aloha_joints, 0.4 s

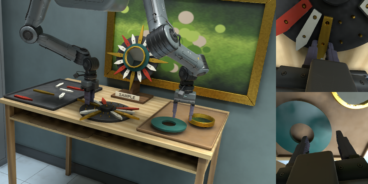R joints -44 25 25 106 -63 -50 41, 136 -440 877, 0 0 -100, 21 -98 0, 65. L joints -1 31 -65 103 -37 -71 6, 147 86 833, 0 0 -100, -99 12 0, 23. Torso joints 637. Base. Camera -1137 -743 1358, 88 38 -28, 41 -91 9
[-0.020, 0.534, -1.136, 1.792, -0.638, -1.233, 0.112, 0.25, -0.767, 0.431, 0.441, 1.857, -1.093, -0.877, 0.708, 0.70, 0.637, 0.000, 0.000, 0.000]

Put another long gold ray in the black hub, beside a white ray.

[-0.012, 0.534, -1.151, 1.782, -0.623, -1.225, 0.108, 0.41, -0.767, 0.430, 0.442, 1.857, -1.093, -0.877, 0.708, 0.70, 0.637, 0.000, 0.000, 0.000]
